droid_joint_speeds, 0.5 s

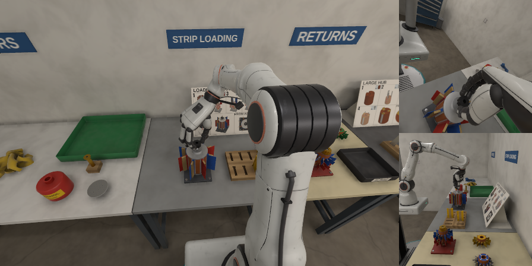R joints -1 17 95 0 105 -157, 520 116 222, 0 0 -100, -45 89 0, 29, tips 21 40 177, 34 90 178, 9 92 178, -15 61 79, -31 59 72. Torso joints 505. Base. Camera 24 150 756, 72 -6 -69, -9 -100 0

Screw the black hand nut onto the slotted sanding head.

[0.00, 0.01, 0.02, 0.02, -0.04, 0.00, 0.90, 0.000, 0.000, 0.000, 0.000, 0.000, 0.000, 0.000, 0.000, 0.000, 0.000, 0.000, 0.000, 0.000, 0.000, 0.000, 0.000, 0.000, 0.000, 0.000]
